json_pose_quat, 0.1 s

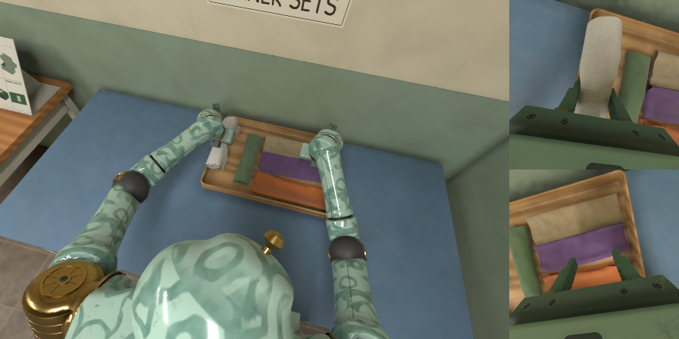R 664 -152 133, 41 0 -91, 0 -100 1, 65. L 693 194 85, 44 -1 -90, 1 -100 1, 47. Base. Camera 110 -39 874, 52 9 -85, 25 -97 5
{"right": {"position": [0.664, -0.152, 0.133], "rotation": [0.003, 0.978, 0.003, 0.208], "gripper": 0.065}, "left": {"position": [0.693, 0.194, 0.085], "rotation": [0.004, 0.975, 0.005, 0.224], "gripper": 0.047}, "base": [0.000, 0.000, 0.000]}

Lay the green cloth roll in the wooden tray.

{"left": {"position": [0.693, 0.193, 0.074], "gripper": 0.041}}
